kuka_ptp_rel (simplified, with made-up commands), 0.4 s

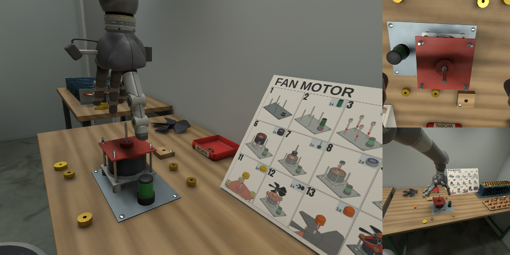R joints 51 24 4 93 -21 75 -150, 447 -407 962, 1 2 -100, 13 99 2, 152, tips 0 -91 176, 30 122 159, 0 91 178, -30 121 160. Torso joints 658. Camera 223 -852 1111, 66 67 -33, 73 -69 5

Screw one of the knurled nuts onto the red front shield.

PTP_REL {A1 -0.96, A2 -1.51, A3 -2.90, A4 -0.94, A5 0.48, A6 2.62, A7 10.90}
GRIP(133.5)
SET_thumb({thumb_x 0.0, thumb_y 14.5, thumb_z 0.3})
SET_index({index_x 0.0, index_y -1.4, index_z 1.3})
SET_middle({middle_x 0.0, middle_y -13.7, middle_z -0.3})
